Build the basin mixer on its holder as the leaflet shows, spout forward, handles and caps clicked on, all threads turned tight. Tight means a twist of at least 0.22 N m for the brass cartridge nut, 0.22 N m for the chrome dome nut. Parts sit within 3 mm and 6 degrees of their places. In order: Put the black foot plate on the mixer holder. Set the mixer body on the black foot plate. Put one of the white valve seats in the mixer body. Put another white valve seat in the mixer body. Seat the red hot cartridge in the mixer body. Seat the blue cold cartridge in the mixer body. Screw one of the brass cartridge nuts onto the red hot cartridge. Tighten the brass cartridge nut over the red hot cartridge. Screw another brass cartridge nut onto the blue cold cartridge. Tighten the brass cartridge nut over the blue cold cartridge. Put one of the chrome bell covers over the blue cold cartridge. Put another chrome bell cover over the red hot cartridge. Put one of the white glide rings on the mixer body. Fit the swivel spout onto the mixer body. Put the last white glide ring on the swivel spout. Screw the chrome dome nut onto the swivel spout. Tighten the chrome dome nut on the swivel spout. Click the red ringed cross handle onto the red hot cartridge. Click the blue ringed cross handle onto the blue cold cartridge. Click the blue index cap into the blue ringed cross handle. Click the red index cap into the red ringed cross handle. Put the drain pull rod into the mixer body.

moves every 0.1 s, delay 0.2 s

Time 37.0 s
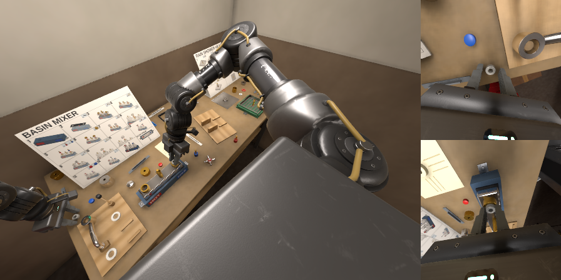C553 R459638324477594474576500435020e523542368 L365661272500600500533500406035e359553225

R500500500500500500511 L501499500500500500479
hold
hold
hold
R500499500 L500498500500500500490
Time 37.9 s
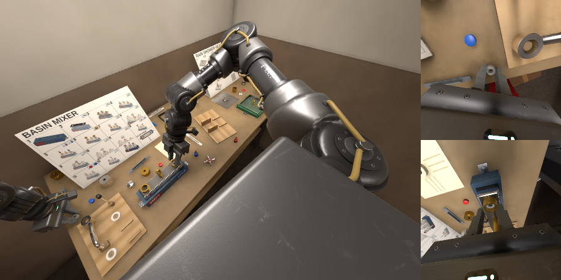C553 R460637324478594474576500435031e523541367 L365659272500600500533500406020e359551224

R534496521503510497500 L517446505499505500500e504462500
R545503529504513496500 L527451508500509500500e507462504
R551507532505515495500 L539463512500513500500e511472515
R553508533505515494500 L548475515499515500500
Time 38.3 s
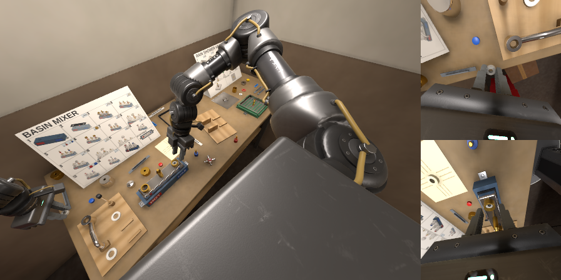C553 R467632328478595478571500430035e531536369 L368642274500600500530500405020e360539222

R551507532504515494500e550511501 L553485517499516500500
R552507532504516494500 L555491518500517500500
R552508532503516494500 L556492518500518499500
R552507531503515493500e549512494 L556492517500518499500
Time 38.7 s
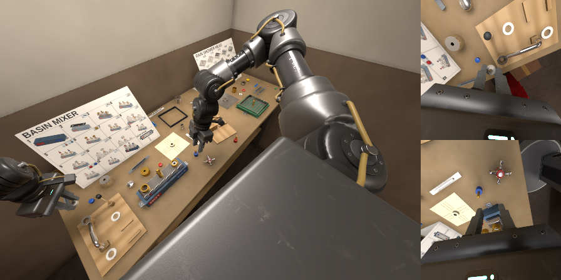C553 R487634341481598488555500416035e550537370 L386630279500600500511500401020e364530231

R552507531503515493500 L556492517500518500500
R552507531503515493500 L555492517500517500500
R553507531502515493500 L555492517500518500500
R552507530502515493500 L554493517500517500500e537492535
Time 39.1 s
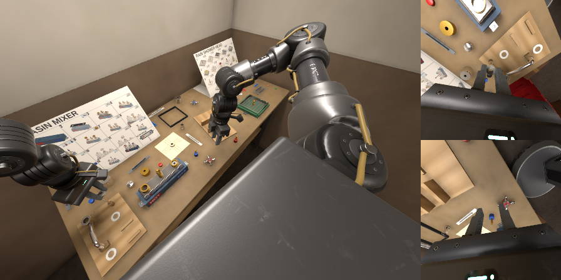C553 R508637354488599496535500406035e571542367 L408627286500600500486500401020e374528246

R547507527501514493500 L548499515500515500500e534496531
R540508523501512494500 L538507512500512499500e529504526
R525513515501508496500 L522516506500507499500
R510517507e504512499 L508520503
